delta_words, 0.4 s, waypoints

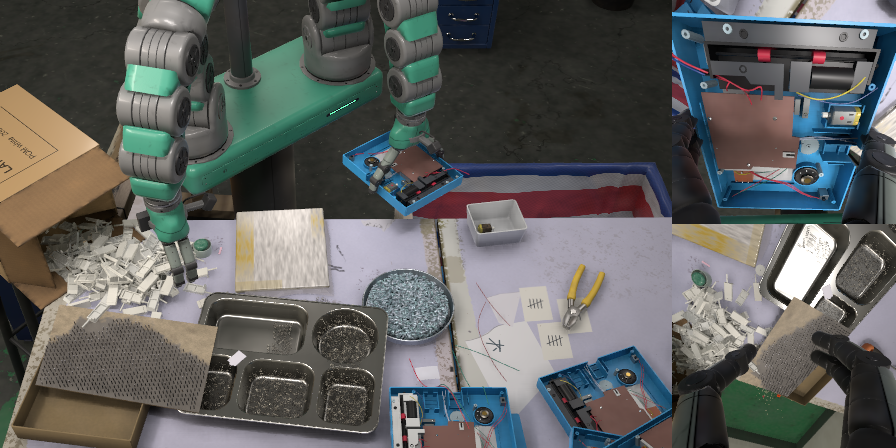R -270 1040 913, 0 100 0, 46 0 -89, 60, tips 0 -39 146, 12 38 147, -12 38 147. L 151 1162 1274, -1 100 -1, -79 -1 -61, 126, tips 0 88 137, 12 -91 136, -12 -90 136. Camera 2013, 0 72 69, 100 0 0

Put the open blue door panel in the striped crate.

R tipaway 0 open 1t500500500i500500500m500500500 L right 81 down 6 away 59 tipaway 1 ccw 5 tipright 1t500479509i500519509m500518509
